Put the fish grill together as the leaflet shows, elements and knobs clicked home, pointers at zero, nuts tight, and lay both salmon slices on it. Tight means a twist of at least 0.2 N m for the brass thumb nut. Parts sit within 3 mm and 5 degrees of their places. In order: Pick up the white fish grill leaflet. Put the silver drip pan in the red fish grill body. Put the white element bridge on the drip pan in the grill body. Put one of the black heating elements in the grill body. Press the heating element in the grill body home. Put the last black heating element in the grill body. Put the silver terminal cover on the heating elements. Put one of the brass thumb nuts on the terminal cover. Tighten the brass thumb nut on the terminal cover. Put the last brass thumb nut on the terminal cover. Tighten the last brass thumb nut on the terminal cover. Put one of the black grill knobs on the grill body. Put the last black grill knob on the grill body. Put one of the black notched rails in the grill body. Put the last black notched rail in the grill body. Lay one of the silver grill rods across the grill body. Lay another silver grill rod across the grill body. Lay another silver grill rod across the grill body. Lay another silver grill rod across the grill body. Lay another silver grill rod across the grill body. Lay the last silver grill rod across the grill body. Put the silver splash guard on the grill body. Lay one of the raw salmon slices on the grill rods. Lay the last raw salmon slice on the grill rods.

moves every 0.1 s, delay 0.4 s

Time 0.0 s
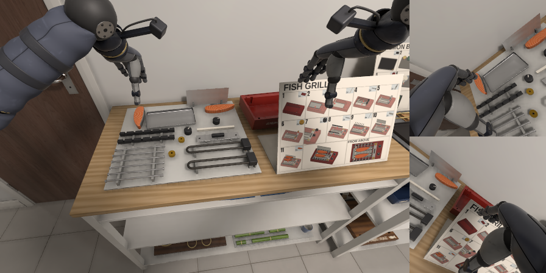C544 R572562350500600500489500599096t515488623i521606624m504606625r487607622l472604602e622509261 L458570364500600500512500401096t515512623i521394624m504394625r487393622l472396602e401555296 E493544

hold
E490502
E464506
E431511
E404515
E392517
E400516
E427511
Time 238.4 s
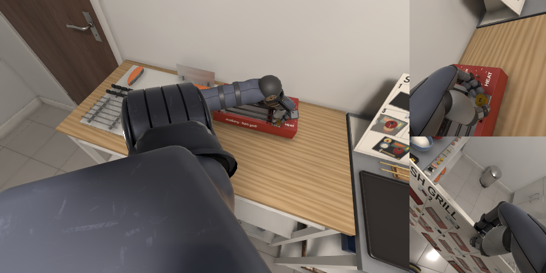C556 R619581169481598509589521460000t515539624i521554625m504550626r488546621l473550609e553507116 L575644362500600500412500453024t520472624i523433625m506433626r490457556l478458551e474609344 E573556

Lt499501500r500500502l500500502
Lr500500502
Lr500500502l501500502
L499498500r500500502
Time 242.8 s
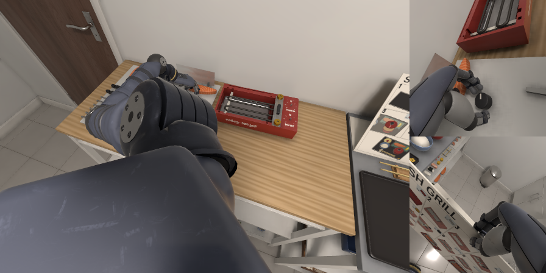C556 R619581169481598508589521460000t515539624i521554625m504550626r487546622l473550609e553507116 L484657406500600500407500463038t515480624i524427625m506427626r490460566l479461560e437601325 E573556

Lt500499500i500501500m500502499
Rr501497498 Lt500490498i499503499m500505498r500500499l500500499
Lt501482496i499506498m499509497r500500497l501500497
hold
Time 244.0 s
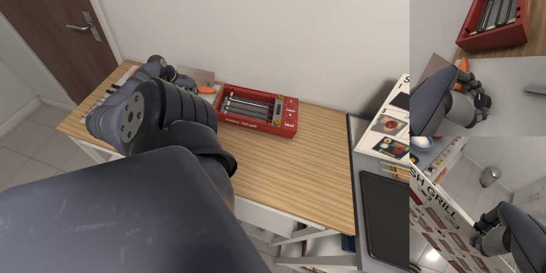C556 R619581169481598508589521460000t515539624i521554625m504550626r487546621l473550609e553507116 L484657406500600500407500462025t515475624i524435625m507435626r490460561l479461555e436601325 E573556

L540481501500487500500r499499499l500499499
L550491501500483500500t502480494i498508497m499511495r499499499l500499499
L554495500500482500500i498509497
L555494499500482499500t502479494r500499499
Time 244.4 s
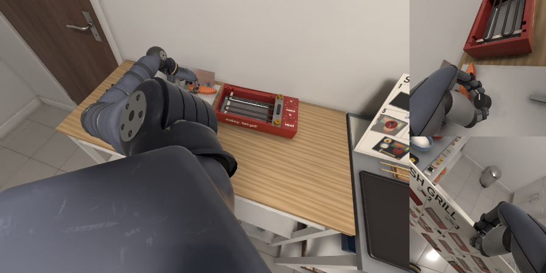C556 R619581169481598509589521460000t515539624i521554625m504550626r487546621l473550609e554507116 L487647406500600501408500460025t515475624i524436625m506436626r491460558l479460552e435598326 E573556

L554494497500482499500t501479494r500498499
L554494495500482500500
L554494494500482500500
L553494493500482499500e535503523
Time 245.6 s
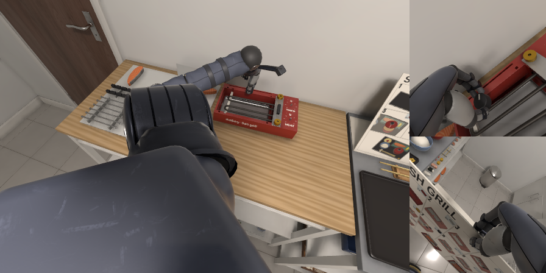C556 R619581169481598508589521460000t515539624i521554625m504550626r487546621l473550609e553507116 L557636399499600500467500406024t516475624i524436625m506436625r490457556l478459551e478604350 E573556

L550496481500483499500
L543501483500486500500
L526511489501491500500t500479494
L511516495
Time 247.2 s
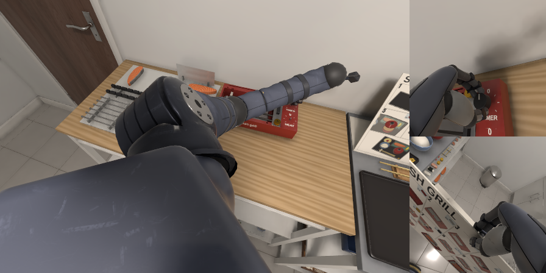C556 R619581169481598509589521460000t515539624i521554625m504550626r487546621l473550609e553507116 L596639387498600500509500400024t515475624i524436625m506435625r490457556l478459551e523607340 E573556

L500508500
L500507500
Ri499491496m500495497 L500509500
L500511500
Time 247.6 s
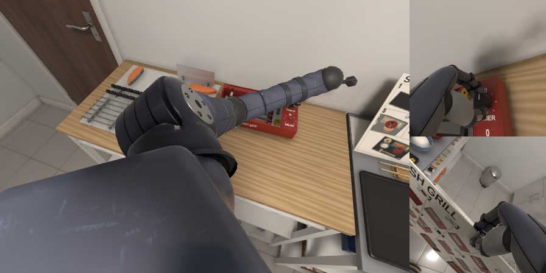C556 R619581169481598509589521460000t515539624i521554625m504550626r487546621l473550609e553507116 L596643387497600500506500400024t515475624i524436625m506435625r490457556l478459551e522608339 E573556

L500512500499500501500
hold
L500510500
L500505500
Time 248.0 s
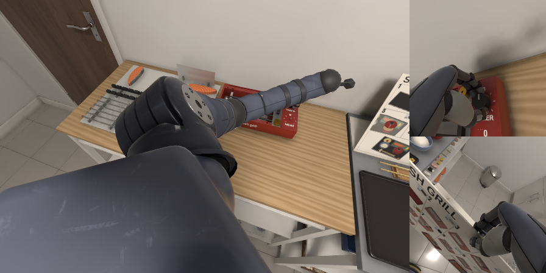C556 R619581169481598509589521460000t515539624i521554625m504550626r487546621l473550609e554507117 L597644387498600501506501400024t514475624i524436625m505436625r490457556l478459551e523608339 E573556

L499500500t501484496i499506499m500508498
L499499500t500495499i500502499m500503499
L500499500t500501500i500499500m500500499
Lt500502500i500498500m500498500
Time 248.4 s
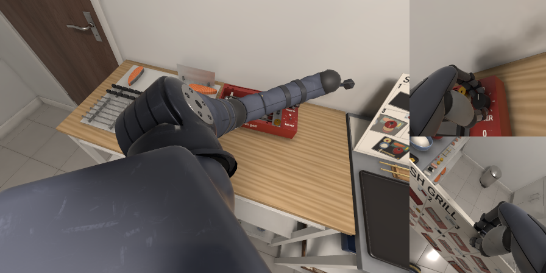C556 R619582169481598509589521460000t515539624i521554625m504550626r487546621l473550609e554507117 L597645388498600501506501400024t514475624i524436625m505436624r490457556l478459551e523608339 E573556

Lt500503500i500497500m500497500
Lt500504500i500496500m500496500
Lt500505500i500493500m500493500r500502503l500500503
Lt501502500m501494500r500503504l500501503
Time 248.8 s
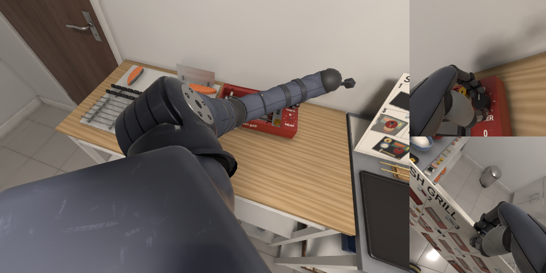C556 R619581169481598508589521460000t515539624i521554625m504550626r487546621l473550609e553507116 L596644387497600500506500400026t514476624i524435625m505435625r490457556l478459551e522608339 E573556

Li500496500r500501505l501502506
L499497500r500501503l500501504
L499493500l500500503
L498488500r500500502l500500502
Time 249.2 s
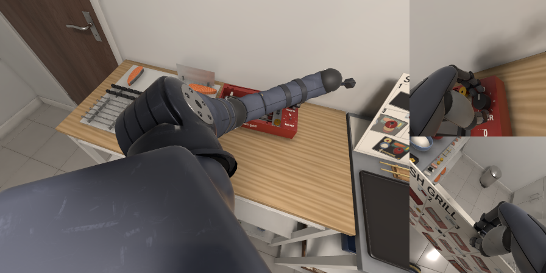C556 R619581169481598509589521460000t515539624i521554625m504550626r487546621l473550609e553507116 L596644387497600500506500400036t514480624i524430625m505430625r490457557l478459551e522608339 E573556

L497482500r500500502
L487482502500502500500r500500502
L471486504500505500500r500500502l501500501
L456493506499507500500r500500502e452504515
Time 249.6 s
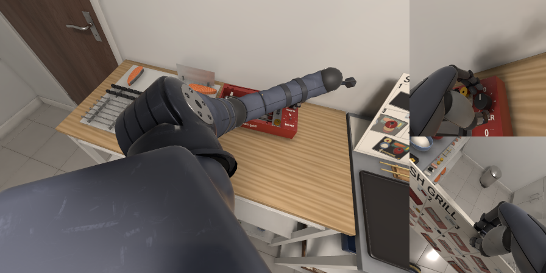C556 R619581169481598509589521460000t515539624i521554625m504550626r487546621l473550609e553507116 L596643387497600500506500400040t515481624i524426625m506426625r490460562l478460557e522608339 E573556

L448500507499507500500r500500502e442503515
L445504507499508500500l500501501
L446504507499508500500
L447503507500508500500
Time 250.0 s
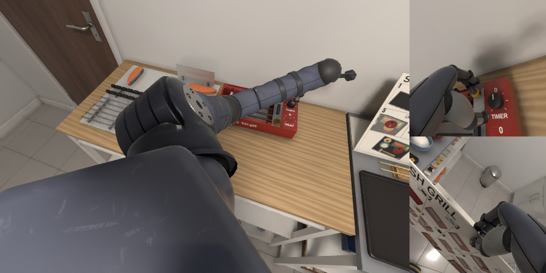C556 R619582169481598509589521460000t515539624i521554625m504550626r487546621l473550609e553507116 L590636388497600500503500400040t515481624i524426625m506426625r490460564l478460558e515608342 E573556

L446504506500508500500
L446505506499508500500
L446505507499508500500
L446505507500508500500
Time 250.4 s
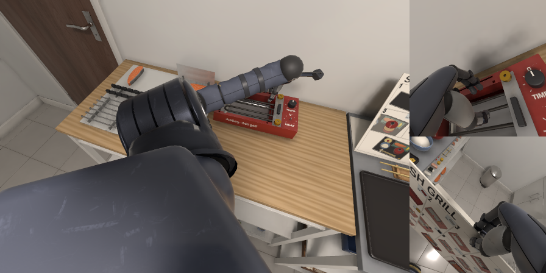C556 R619581169481598509589521460000t515539624i521554625m504550626r487546621l473550609e554507116 L567636390498600500491499400040t515481624i524426625m506426625r490460566l479461560e489608347 E573556

L446505507500508500500
L445504507500508500500
L445504507500508500500
L445505507500508500500e462489471
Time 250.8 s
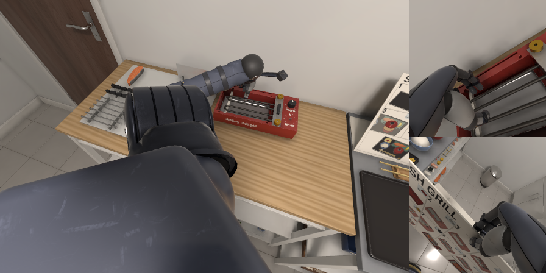C556 R619581169481598509589521460000t515539624i521554625m504550626r487546621l473550609e553507116 L543638393498600500478499402040t515481624i524426625m506426625r490460566l479461560e463605344 E573556

L445505507500508500500
L445504507500508500500
L446504507500508500500e481498470
L446504507500508500500e490507471
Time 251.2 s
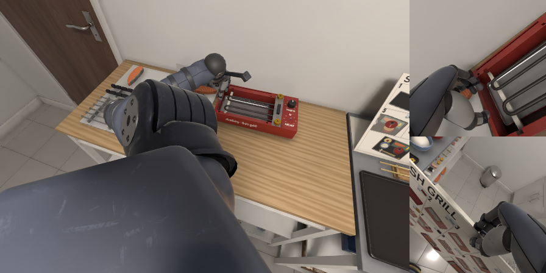C556 R619581169481598509589521460000t515539624i521554625m504550626r487546621l473550609e553507116 L516640397499600500464499407040t515481624i524426625m506426625r490460566l479461560e439601328 E573556

Rt498516494i499491496m500496498r501498499 L447505507500508500500e493508475
L446505507500508500500e497508480
L446505507500509500500e496502486
L446505506500509500500e494496492
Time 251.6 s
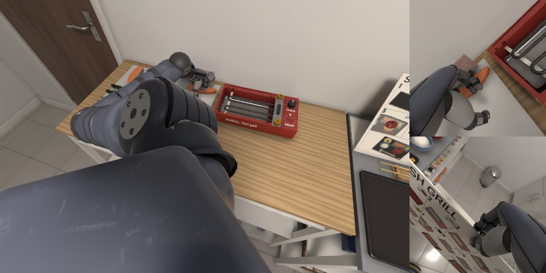C556 R619581169481598509589521460000t515539624i521554625m504550626r487546621l473550609e554507116 L495642399499600500454499411040t515481624i524426625m506426625r490460566l479461560e430599319 E573556

L447505506500508500500e500501497
L454504506500507500500e502502501
L467503504500505500500
L480501503500503501500
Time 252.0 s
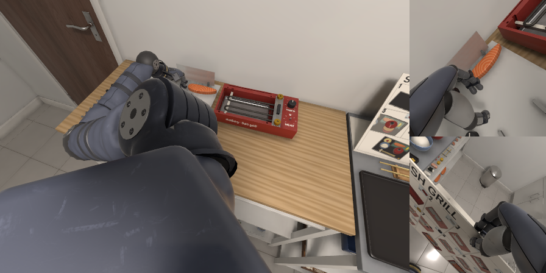C556 R619581169481598509589521460000t515539624i520554625m503550626r488546621l473550609e553507116 L471644402500600500443500418040t515481624i524426625m506426625r490460566l479461560e428601310 E573556

hold
L499500500
hold
hold
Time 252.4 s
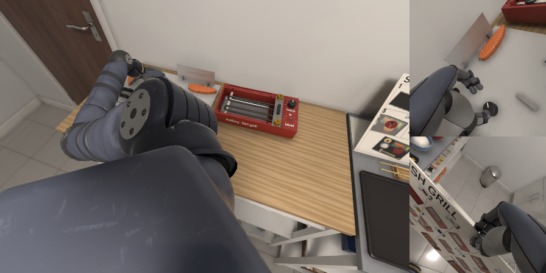C556 R619581169481598509589521460000t515539624i520554625m503550626r488546621l473550609e554507116 L452645405501600500435501424040t515481624i524426625m506426625r490460566l479461560e428601310 E573556

hold
hold
Rt498515494i500490496m501496498r500499500 L500501500
hold
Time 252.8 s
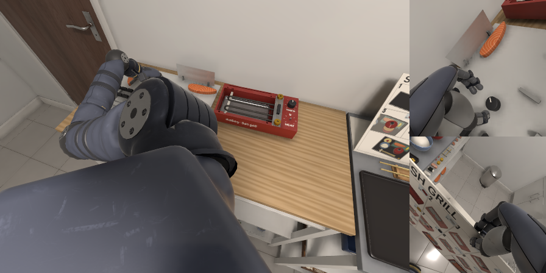C556 R619581169481598509589521460000t515539624i520554625m503550626r488546621l473550609e553507116 L449645405500600500434500425040t515481624i524426625m506426625r490460566l479461560e427600310 E573556

hold
hold
Ri500491497r501497498 L500510501
L501519500
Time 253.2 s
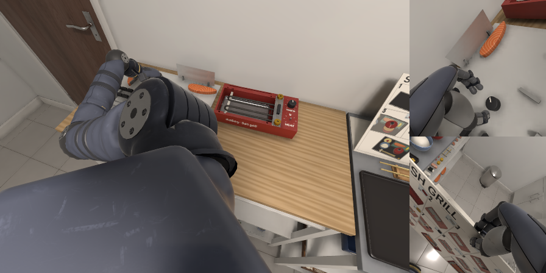C556 R619581169481598509589521460000t515539624i520554625m503550626r488546621l473550609e553507116 L450645405500600500434500425040t515481624i524426625m506426625r490460566l479461560e427600310 E573556

L501521500
Rt498516494r500498499 L500519500
L500516500
L500512500t500496500i500504500m500503500
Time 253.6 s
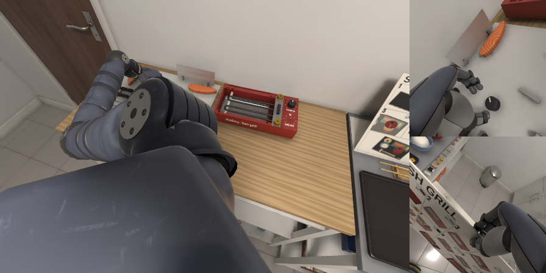C556 R619581169481598509589521460000t515539624i521553625m504550626r488547622l473550609e553507116 L450647405500600500434500425040t515481624i524426625m506426625r490460566l479461560e428601310 E573556

L500508500t500495500m500504500
Lt500495500i500504500m500504500
Lt500496500i500504500m500504500
Lt500496500i500504500m500504500
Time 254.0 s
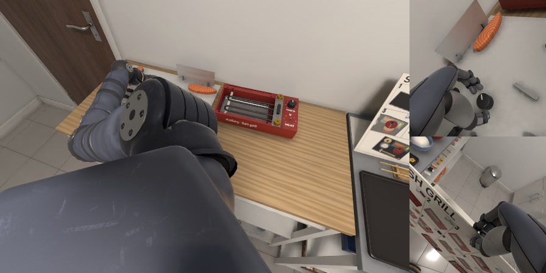C556 R619581169481598509589521460000t515539624i522553625m504550626r487547621l473550609e553507116 L450656405500600500434500425040t515481624i524426625m506426625r490460566l479461560e431604310 E573556

Lt500496500i500504500m500504500
Lt500501500i500499500m500501500
Lt500492498i499503499m500502499r500500499l500500499
Lt501484496i499507498m500506498r500500497l501500497
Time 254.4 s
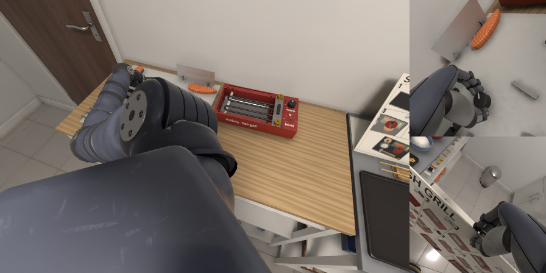C556 R619581169481598509589521460000t515538624i522553625m504550626r487547621l473550609e553507116 L450658405500600500434500425030t515475624i524431625m506431625r490460566l479461560e431604310 E573556

Lt502478493i499511497m500509496
Lt502480494r500500497l501499497
Li498511497m499510496r500500497l501499497
L500496500m499510497
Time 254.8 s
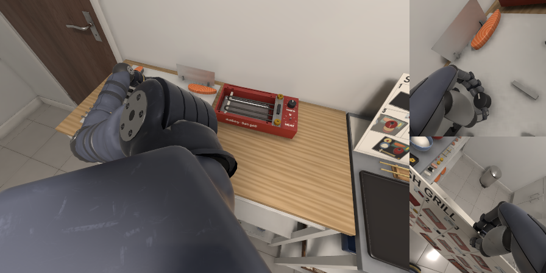C556 R619581169481598509589521460000t515538624i522553625m504550626r487547621l473550609e553507116 L450658405500600500434500425028t515475624i524432625m506432625r490460566l479461560e431604310 E573556

L500491500i498511497r500500497l500500498
L500486500l500500498
L501480499r500499497l500500498
L509474497500499500500
